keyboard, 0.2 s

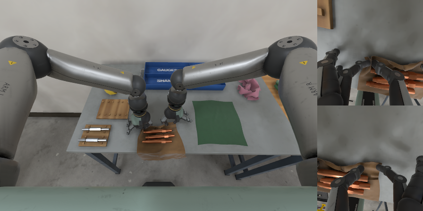R 68 653 350, -4 100 -2, 96 4 28, 28, tips 0 -24 145, 23 102 129, 0 22 147, -23 103 129. L -86 659 325, -2 100 -1, 99 2 12, 0, tips 0 11 144, 23 -78 145, 0 -6 143, -23 -77 145. Base. Head 0 54. Camera 677, 0 81 58, 100 0 0

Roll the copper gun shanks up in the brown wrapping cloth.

R> f3 w1
